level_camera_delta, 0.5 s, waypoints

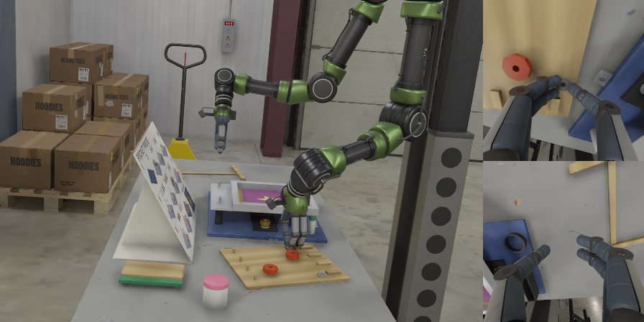R -39 445 1944, 0 100 0, -5 0 100, 40, tips 0 -29 145, 12 28 147, -12 28 146. L 175 561 1398, 0 100 0, -38 0 92, 11, tips 0 15 146, 12 -12 147, -12 -14 147. Base. Camera 587, 2 24 97, 100 -8 0

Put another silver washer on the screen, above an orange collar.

R500500500500500499501t500500500i500500500m500500500 L500501500501500500489t500491499i500503500m500507499 B500500500
